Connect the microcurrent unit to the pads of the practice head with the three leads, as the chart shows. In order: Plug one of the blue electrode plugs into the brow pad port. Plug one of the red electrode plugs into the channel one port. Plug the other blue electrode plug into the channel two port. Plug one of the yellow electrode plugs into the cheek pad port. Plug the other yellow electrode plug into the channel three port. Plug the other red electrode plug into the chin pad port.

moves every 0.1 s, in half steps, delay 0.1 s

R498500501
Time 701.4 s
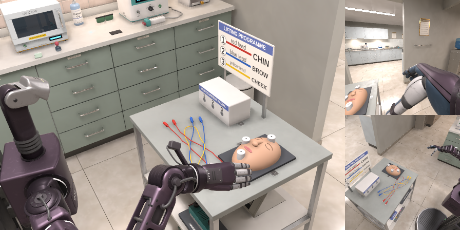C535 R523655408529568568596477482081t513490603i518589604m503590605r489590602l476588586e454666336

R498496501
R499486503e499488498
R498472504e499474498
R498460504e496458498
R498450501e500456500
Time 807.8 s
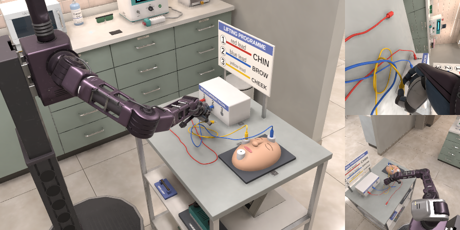C535 R523716547563577509472512595003t514528591i516548593m506538553r491536547l482535543e468656473

R514494574499464487500
R517496553500476488500
R514496529500488493500
R506498513
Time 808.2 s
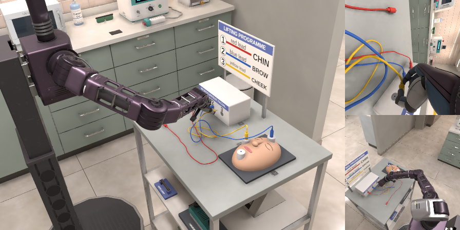C535 R526715560566572522454516587003t514528591i516548593m506538553r491536547l482535543e471659482

Rt503516492i503484490
Rt502511495i502489494r500501499
Rt502510495
R497500499
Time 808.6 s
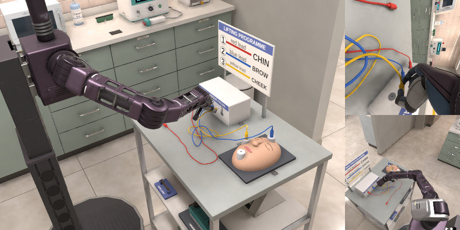C535 R527715562566571523452516586003t514527591i516548593m506538553r491536547l482535543e471659484

R499508498501500497500i501490494
R502516496501498494500
R504528495504496491500
R504536495507496488500
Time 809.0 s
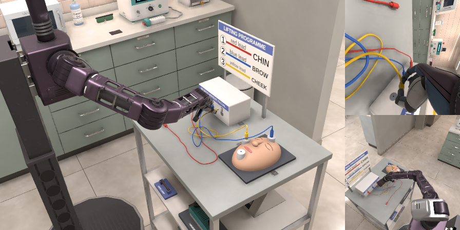C535 R528717562567570524452517586003t514528591i518548593m506538553r491537546l482535543e471660484

R505534497507496488500
R506522498505498490500
R503508501
hold
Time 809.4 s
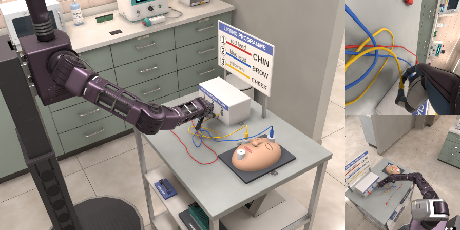C535 R530723561572564528451517586002t514528590i518548593m506538553r491537546l482535543e468666485

hold
hold
R497498502501500497500
R498498504502500496500
R500498504t503510496
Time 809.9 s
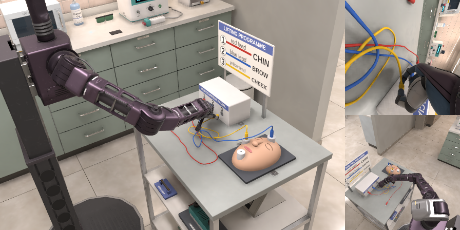C535 R530723561573562529452517586002t514528590i518548593m506538553r491537546l482535543e468667485

R503498505
R503498505
R503498505
R503498505500498500500
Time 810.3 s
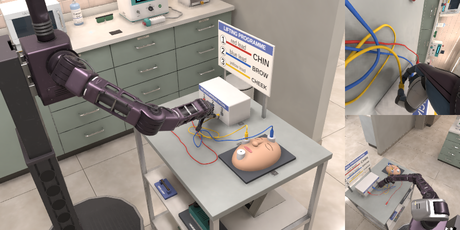C535 R531723562573562529452517586002t514528591i518548593m506538553r491537546l482535543e468667486

R502498503
R505498504500496500500t503512494i499488492
R506498506500496500500t504514493i500486491
R509498506500496500500t503516492i500485489
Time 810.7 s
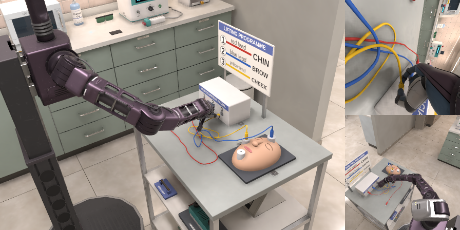C535 R531723562572562531450517585003t515528590i518548593m506538553r491537546l482535543e468668487

R499500503500500500500t503518490i502483487
R497500499t502519489i503482487
R494500499
Ri504483488
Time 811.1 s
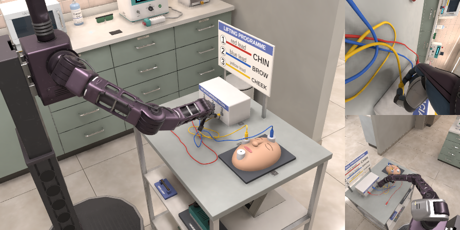C535 R531723562572562531449516585003t517527591i515548592m506538553r491537546l482535543e468668487

hold
hold
Rt501518490i504484489
Rt500515492i503486491
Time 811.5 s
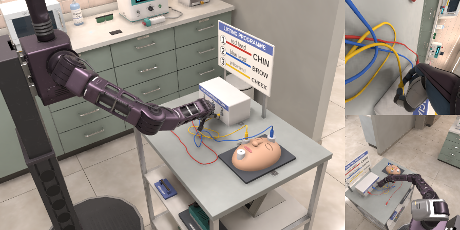C535 R531723562572562531449516585003t517528591i515548592m506538553r491537546l482535543e468668487

Rt499511495i502489494
Rt499510495i502490494
hold
hold
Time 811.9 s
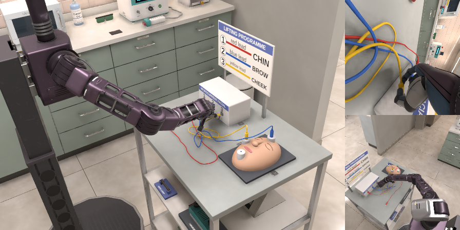C535 R531723562572562531449516585003t515528591i517548593m506538553r491537546l482535543e468668487

hold
hold
hold
hold
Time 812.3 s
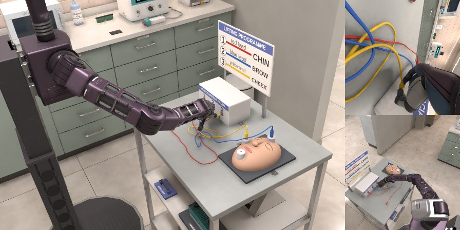C535 R531723562572562531449516585003t515527591i515548593m506538553r491537546l482535543e468668487

hold
R493498497
R488498496
hold
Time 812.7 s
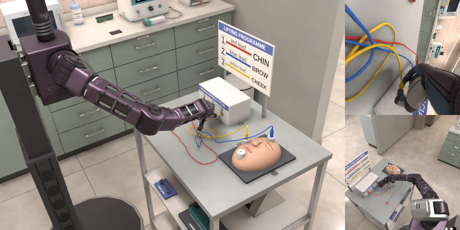C535 R531723562572562531449516585003t515527591i515548593m506538553r491537546l482535543e468668487

R493498500
hold
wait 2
R500500500498498501500
R500500500497496502500
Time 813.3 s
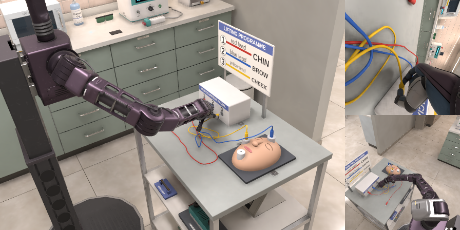C535 R530723562572562531449516585003t515527591i515548593m506538553r491537546l482535543e468668486

R501498502
R501498502
R504498502
R502498503
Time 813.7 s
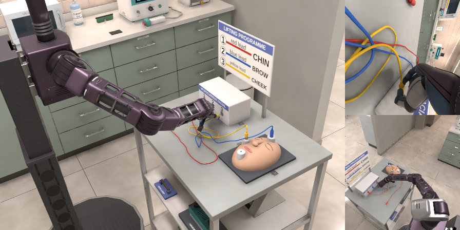C535 R531723561571564531448517583003t515527591i515548593m506538553r491537546l482535543e468668487

R503498505
R503498505501498502500
R504498502
R504498502500496500500t500511495i502489494
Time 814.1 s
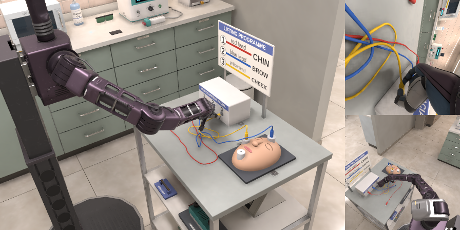C535 R532723562570564532447516583003t515527591i515548593m506538553r491537546l482535543e468668488

R505498504498494501500t501513493i503487492
R506498506t501515492i503485490
R506498506500496500500t501517491i503484489
Rt501518490i504483488
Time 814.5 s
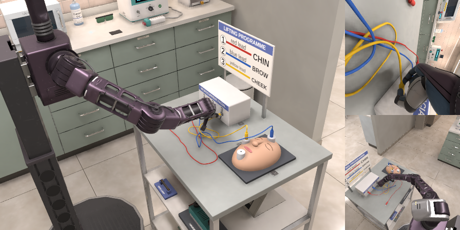C535 R532723562568565534444516581003t515527591i515548592m506538553r491537546l482535543e469668490

Rt502520488i504481486
hold
hold
hold
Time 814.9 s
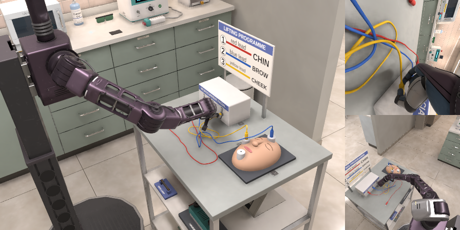C535 R533723562568564535444516581003t515527591i515548593m506538553r491537546l482535543e469668491

R503500505500498500500
R506500506500496500500
R507500507500496500500
R510500508498496501500
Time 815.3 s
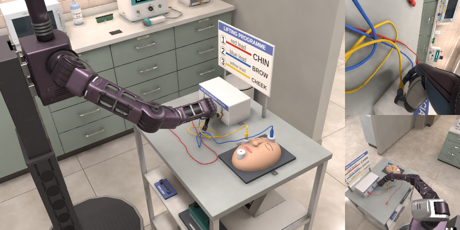C535 R533723563567565536442516580003t515527591i515548592m506538553r491537546l482535543e469669492

R513502509498494501500
R513502509
R515500509500496500500
R515500509500494500500t499520489i504481487
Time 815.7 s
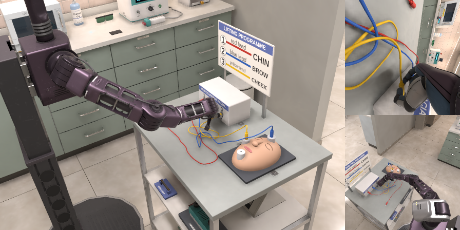C535 R533723563566565538439516578003t517527591i516548592m506538553r491537546l482535543e469669495

R518500510
R519500511500496500500
R519500511500496500500
R516498511500496500500
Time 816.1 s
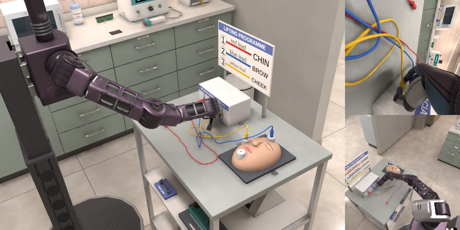C535 R534723564564566540437516576001t518529590i516548592m506538553r491537546l482535543e470669498

R511494510500496500500t498513494
R505486508t500513494i503486490
hold
Rt500514492i503486490
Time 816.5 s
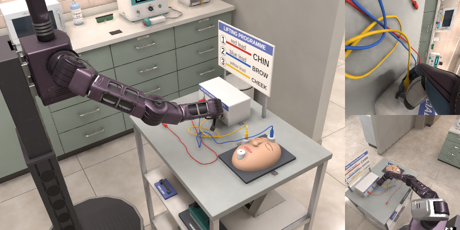C535 R536725564562567541434516574000t517535588i516542590m506538552r491537546l482535543e470668501

hold
R503488508t500514491i503485489
R499488506t500515491
R495488503t500512492i503487490m500500501r500499501
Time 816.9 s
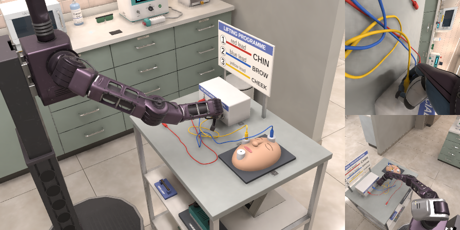C535 R536725564563566541434516574000t517535589i516542591m506538552r491537546l482535543e470668501

Rt498502498i500498496m500500503r500500503l500500501
Rt497491502i498511500m500500505r500498506l500499504
Rt497486502i498515501m500499506r500498508l501498504
Rt497485502i498515500m500499506l500499503
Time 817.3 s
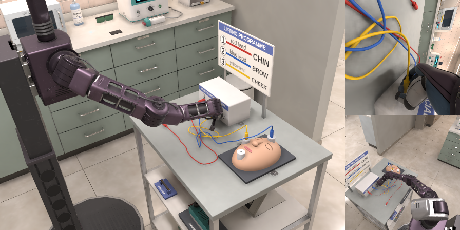C535 R536724564563566541435516574004t516528590i515551591m506537556r491534552l482534546e470668500

Rt498489501i499510500m499500505r500499503
Rt500497500i500503500m500500504r500500501l500500501
Rt500501499i500499500m500500503l500500501
Rl500500501
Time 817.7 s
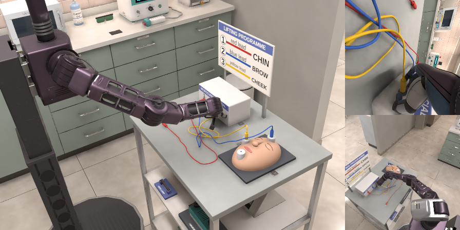C535 R536724564563566541435516574017t514519591i514560591m505537561r491534555l482534547e470668500

Rl500500501
Rt500501500
Rl501499502
Rl501500501
R497498499499502498500
R494496499497510502500l500500501
R490496499496516505500
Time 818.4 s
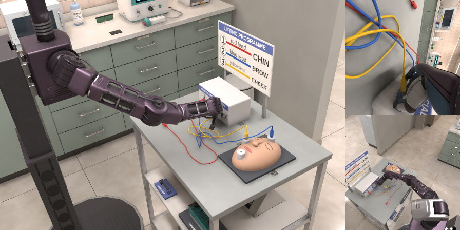C535 R536723564563566541435516574014t514521590i514558591m505537562r492534556l482533549e470668499

R488496500496520505500
R487498499496522505500
R487496499494522506500
R487496499494520506500
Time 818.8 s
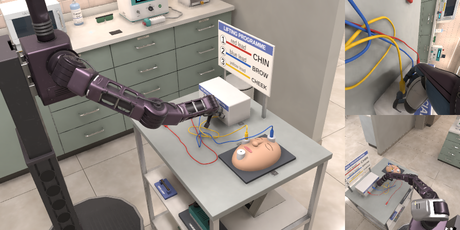C535 R534723563566570529446517583014t514521590i514558591m505537562r492534556l482533550e470667494

R490496499498514504500
Re504492495
hold
Rt500505500i500495500
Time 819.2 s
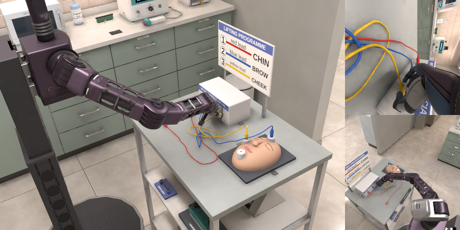C535 R533723563566572522453517586014t514521590i514558591m505537562r492534556l482533550e471665492

hold
R498498501
Ri501495500
hold
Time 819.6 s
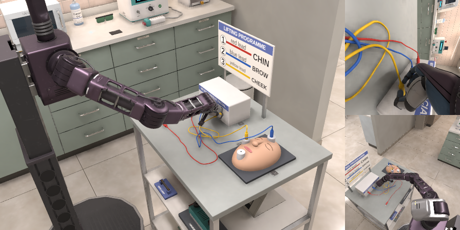C535 R533723563566572522453517586008t514525590i515554591m505537562r492534556l482533550e471665492

Rt500501500i500495500
Rt500502500i500495500
Rt500498500i500495500
Rt501502498i501497498l500500499
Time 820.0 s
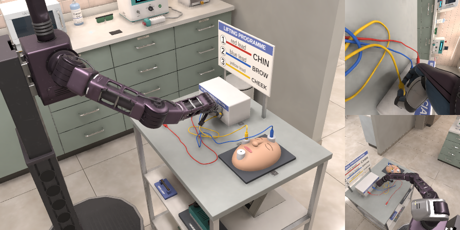C535 R533723563566572523452517586004t514526591i515549592m505537562r492534556l482533550e471665492

Rt502510495i502492494m500500498r500500498l500500498
Rt502518491i503487490m500500497l501500498
Rt502518491i503485490r500500497l501500498
Rt502519490i503484489m500500497l501501498
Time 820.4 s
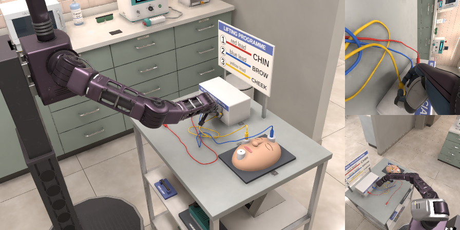C535 R533723563566572523452517586003t515527590i516548591m505537560r492534554l482533549e471665492

Rt502517491i503485490r500500498
Rt502516491i503485490m500500497r500500498l500500498
Rr500500498l500500498
Rm500500497r500500498
hold
R501500502500498500500t502516492m500500498r500501498l500500498
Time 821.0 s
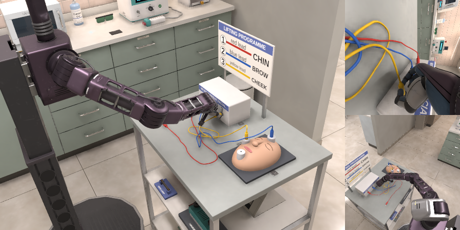C535 R533723563566572523452517586003t515527590i516548592m506537556r492534550l482534545e471665492

R504500502498494501500
R508500505498492501500t502517491i503484489m500501498r500501498l500501498
R509500506498492501500t502518490i504483488
R512500507500492500500r500501499
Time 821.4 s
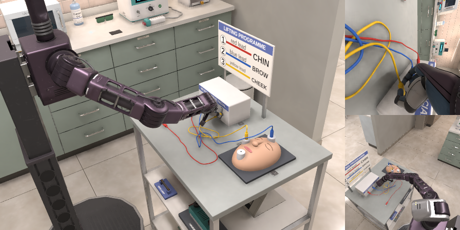C535 R533723563564572525449517584003t515527590i516548592m506538553r492535548l482534543e471665494

R513500509500492500500
R515500509500492500500
R515500509498492501500
R515500509499492503500
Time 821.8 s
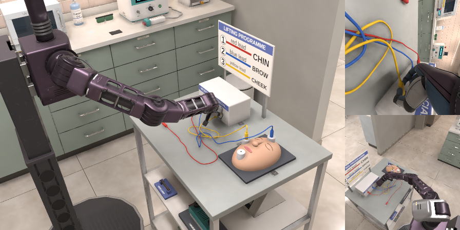C535 R534723564563573528444517581003t518527590i515548591m506538553r492535547l482535543e471666497

R516500511501492502500
hold
R515498509
hold
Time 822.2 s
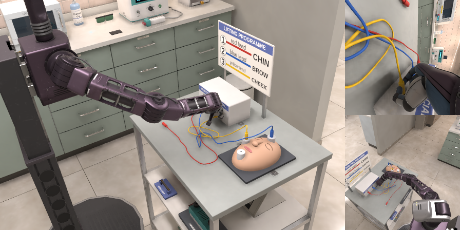C535 R535724564560574531440516578002t519529589i515548591m506538553r492535547l482535543e472666501

hold
hold
hold
R506498506500500500500
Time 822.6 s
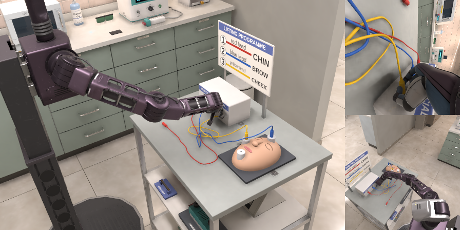C535 R536724565560574531440516578002t519529589i515548591m506538553r492535547l482535543e472665502

R509498506500498500500
R510500508
R510500508500498500500
R513498509
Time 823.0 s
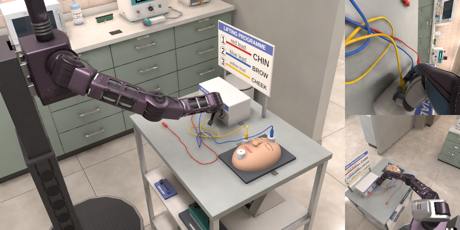C535 R536724565560574532439516577002t520529589i515548591m506538553r492535547l482535543e472665503

hold
hold
R510500508
R504500502
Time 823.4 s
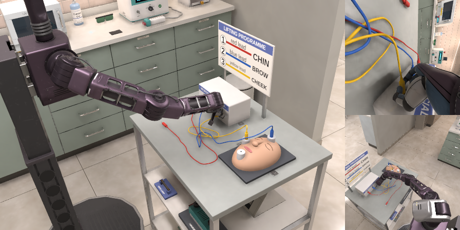C535 R536724565559574532438516577001t520529589i515548591m506538553r492535547l482535543e472665504

R497500499t498512494i503487492
R496500500t499504498i501495498
Rt501499500i500501500
Rt501497500i500503500
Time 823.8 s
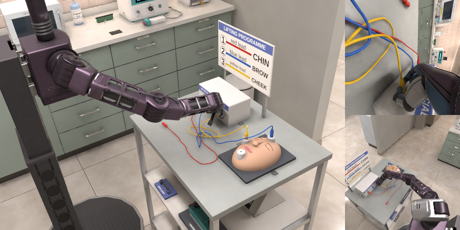C535 R535723565559574532438516577002t519528589i515548591m506538553r492535547l482535543e472665501

R498500501t500496501i499504500
Rt500497500
Ri500502500
Rt498500500i500502500m500499503r500500501l500500501
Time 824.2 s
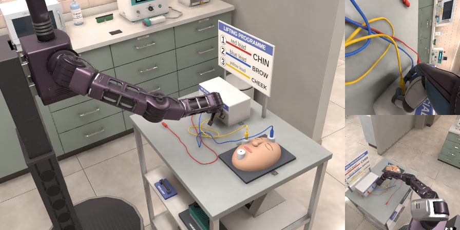C535 R536724565559574532438516577008t520525589i515552592m506538553r492535547l482535543e472665501

Rt497497501i499505500m500499504r500500503
R497492502t496497501m500500505r500499503l500498504
R497488502t497497501m500500505r500497503l500499503
R497488502t498498501m500500505r500499505l501498503
